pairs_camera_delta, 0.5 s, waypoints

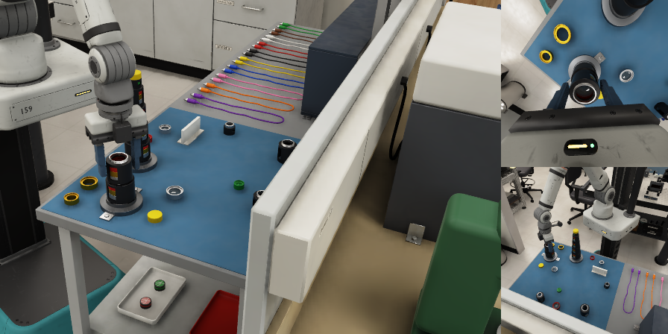R -269 -2 1187, -6 85 52, 86 -22 46, 60. Base. Camera 732, 6 -85 -52

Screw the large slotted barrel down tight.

position x=+1 y=+0 z=+0 rotation rx=-0.7 ry=+9.8 rz=+6.1 grip=-20 | base forward=+0 left=+0 turn_left=+0.0
